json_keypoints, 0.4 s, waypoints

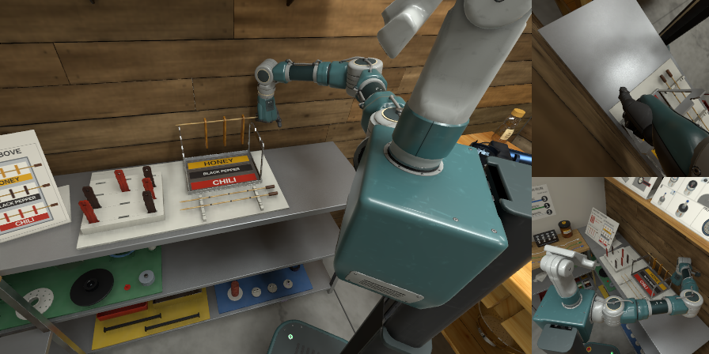R 489 -576 169, 49 -41 -77, -63 44 -64, 0, tips 54 100 78, 23 47 56, 5 44 53, -12 42 47, -29 43 46. Base. Camera 146 370 760, 23 -71 -67, -93 -37 7
{"arm": {"points": [429.7, -527.3, 261.5, 495.3, -580.4, 175.6, 482.7, -571.6, 162.8], "thumb": [53.5, 100.5, 77.6], "index": [22.5, 46.7, 56.4], "middle": [5.2, 44.3, 53.1], "ring": [-12.0, 41.9, 47.0], "little": [-29.0, 42.9, 46.3]}, "base": [0.0, 0.0, 0.000]}

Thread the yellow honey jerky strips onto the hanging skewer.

{"arm": {"points": [433.7, -531.4, 250.8, 498.9, -585.8, 165.3, 486.3, -576.9, 152.5], "index": [22.7, 48.6, 55.2], "middle": [5.1, 46.6, 52.9], "ring": [-12.1, 43.1, 45.9], "little": [-29.4, 44.1, 46.3]}, "base": [0.1, 0.0, 0.000]}
